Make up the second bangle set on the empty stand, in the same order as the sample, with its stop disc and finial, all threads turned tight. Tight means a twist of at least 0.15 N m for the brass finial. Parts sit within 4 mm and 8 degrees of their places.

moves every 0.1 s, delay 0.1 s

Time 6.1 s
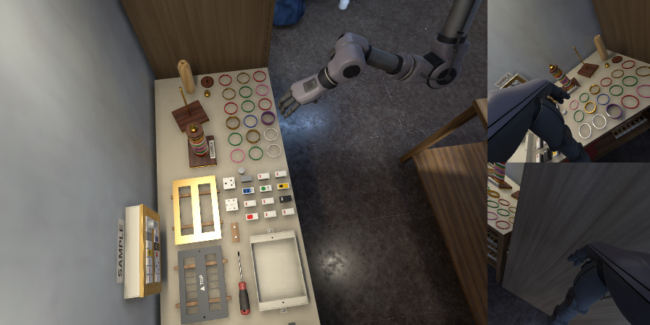C569 R559701554500600500401500487096t515488623i526605624m505606625r484606622l460602603e662663577 L545702382500600500599500513096t515512623i526395624m505394625r484394622l460398603e647674393

hold
R505503502
R513508505499501499500
R524515509499502498500
R533521513499503498500
R540526513498505497500
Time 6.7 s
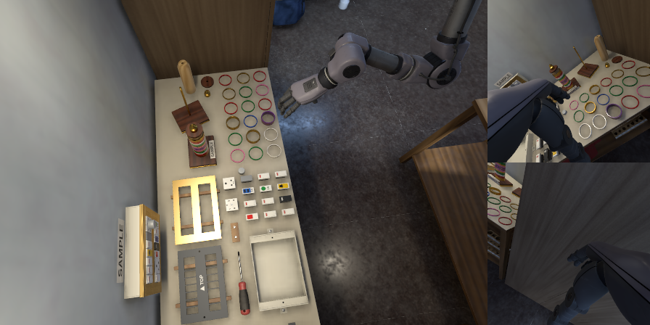C569 R566706557502600499401502489096t515488623i526605624m505606625r484606622l460602603e666657582 L545702382500600500599500513096t515512623i526395624m505394625r484394622l460398603e647674393

R543528511497506495500
R542529503496508494500
R540528495495510493500
R534526486494512492500
R524521478494512491500
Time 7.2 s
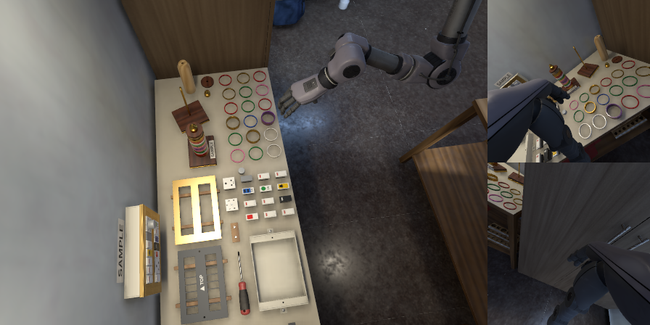C569 R589721559512599491401512503096t515488623i526605624m505606625r484606622l460602603e682644581 L545702382500600500599500513096t515512623i526395624m505394625r484394622l460398603e647674393

R514515474494511491500
R508510475495509492500
R503504485497505496500
R500501494499502498500
hold
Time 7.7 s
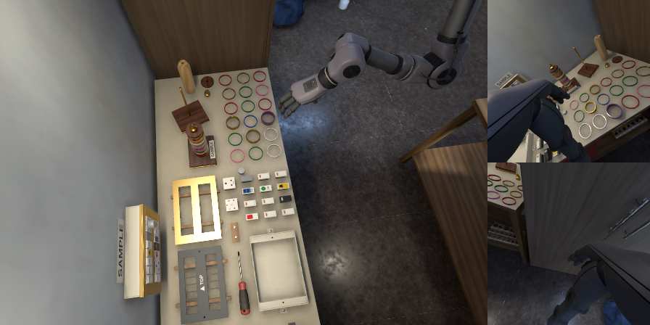C569 R596727548521596481405525517096t515488623i526605624m505606625r484606622l460602603e687652555 L545702382500600500599500513096t515512623i526395624m505394625r484394622l460398603e647674394

hold
hold
B501502500
B504507502
R500500499 B509514503
B513521505
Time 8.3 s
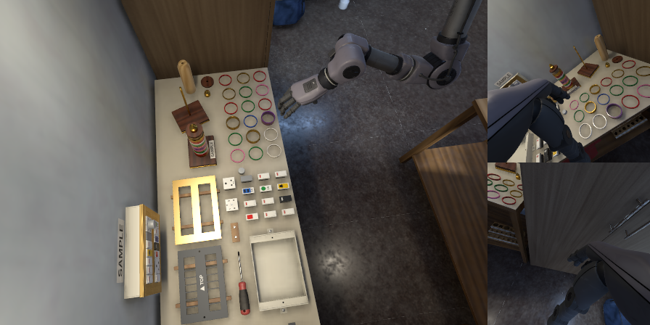C569 R595727547522596481405525517096t515488623i526605624m505606625r484606622l460602603e686652553 L545702381500600500599500513096t515512623i526395624m505394625r484394622l460398603e647674392

B517528506
B521534507
B525541509
B528547510
B531551511
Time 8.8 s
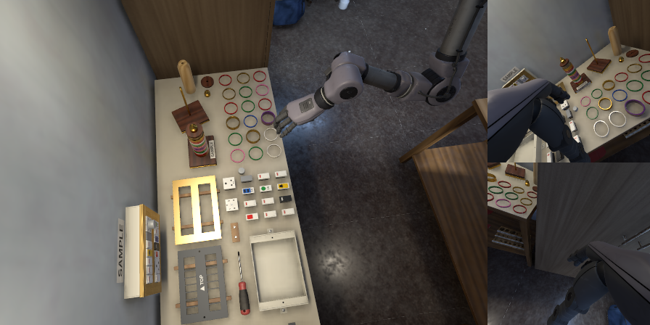C569 R586727529522596482404525515096t515488623i526605624m505606625r484606622l460602603e677652537 L540702362500600500599500516096t515512623i526395624m505394625r484394622l460398603e642674376

B533554512
B535557513
B536561513
B536561513
B537563514
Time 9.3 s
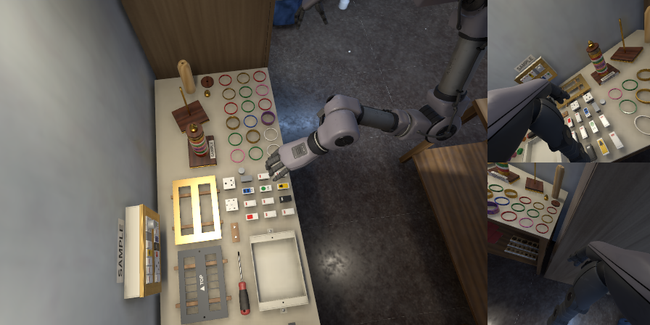C569 R572727498523596483404525511096t515488623i526605624m505606625r484606622l460602603e661652507 L532702330500600500598500520096t515512623i526395624m505394625r484394622l460398603e633674344

B537562514
B536560513
B535557512
B534556512
B532553512
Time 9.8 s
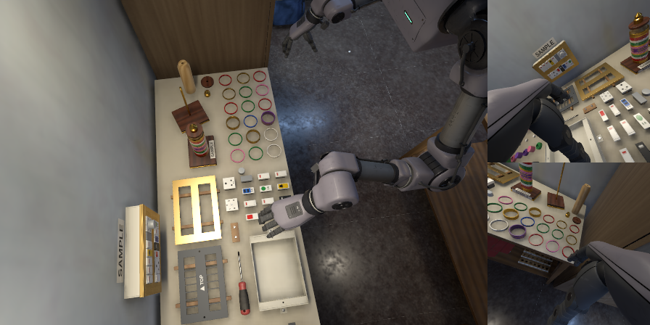C569 R556727456524596484403525505096t515488623i526605624m505606625r484606622l460602603e646652473 L525702286500600500597500525096t515512623i526395624m505394625r484394622l460398603e626674309

B529548511
B526543509
B523537508
B519531507
B515525505
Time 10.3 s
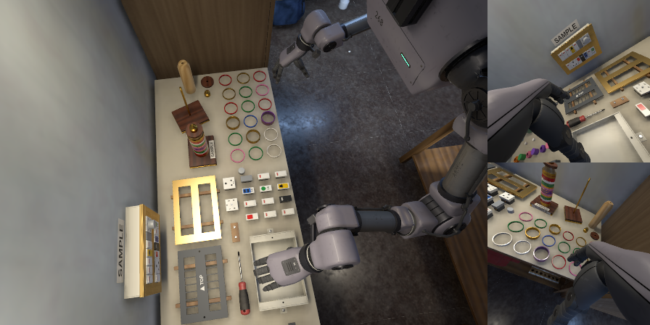C569 R545727426525596485403525502096t515488623i526605624m505606625r484606622l460602603e635653446 L522702254500600500596500529096t515512623i526395624m505394625r484394622l460398603e621674281

B511518504
B507511502
hold
hold
R499499502 B500500500
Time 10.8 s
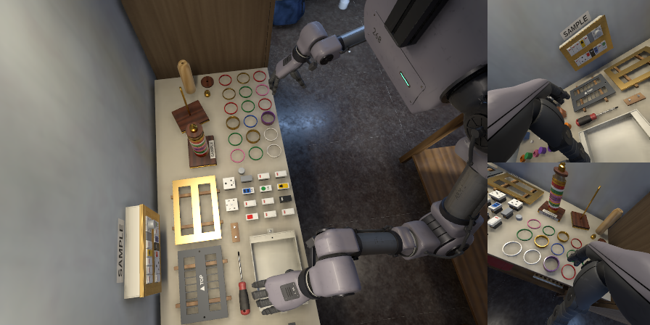C569 R542727415525596485403525501096t515488623i526605624m505606625r484606622l460602603e631653437 L520702243500600500595500530096t515512623i526395624m505394625r484394622l460398603e619674272

R490497503t500503501i500497501m500496500r500496500l501497501
R478494505501500501500t500507501i499493501m500493500r501493500l501495503
R464491510501500502500t500510501i499490501m500490500r501490500l501493503
R455488513501500502500t500506500m500490500r500495500l501494503
R449487515502500502500t500505500i500496500m500495500r500495500l501495502
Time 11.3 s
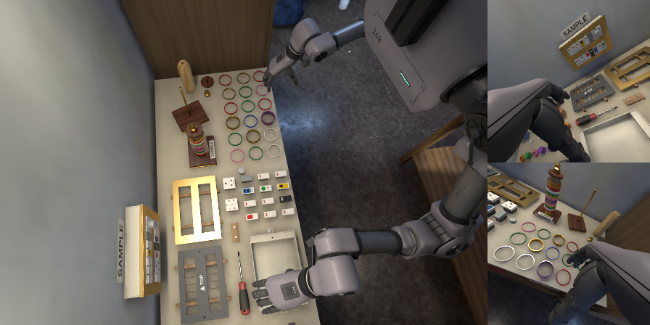C569 R534724418524596486403524501088t515495624i525598626m505599625r485599622l461597606e623656445 L521702244500600500595500530096t515512623i526395624m505394625r484394622l460398603e619674272

R447487515502500503500t500502500i500501500m500499500r500496500
R447488515502500503500t500512501i500495500m500498500
R447489516502500503500t500502500i500499500m500499500r500499500
R448490515502500503500t500502500m500499500r500499500
R446491515502501504500t500496500i500500499
